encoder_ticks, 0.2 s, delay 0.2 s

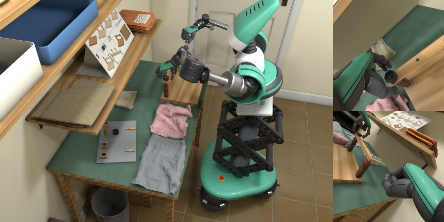R joints -5 66 27 91 128 -69 -70, 477 -417 164, 31 41 -86, 53 68 51, 0, tips 35 65 102, 20 42 64, 5 40 64, -10 38 59, -22 37 55. L joints 131 26 -117 114 71 -63 91, 502 3 175, 1 -1 -100, -100 8 -1, 50, tips 15 -14 125, 24 -79 126, 6 -79 125, -10 -40 66, -22 -39 60. Torso joints 197. Base. Camera 133 1469 1286, 18 -72 -67, -97 -25 0
1986,2795,2351,3080,3509,1266,1251,0,35,65,102,20,42,64,5,40,64,-10,38,59,-22,37,55,3539,2341,716,3346,2850,1336,3079,50,15,-14,125,24,-79,126,6,-79,125,-10,-40,66,-22,-39,60,197,0,0,2048

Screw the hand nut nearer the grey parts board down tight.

1987,2795,2349,3079,3509,1266,1250,0,35,65,103,20,42,64,5,40,64,-9,37,59,-21,37,55,3528,2216,732,3253,2943,1131,3359,51,15,-14,125,24,-80,126,6,-80,125,-10,-40,66,-21,-39,59,198,0,0,2048
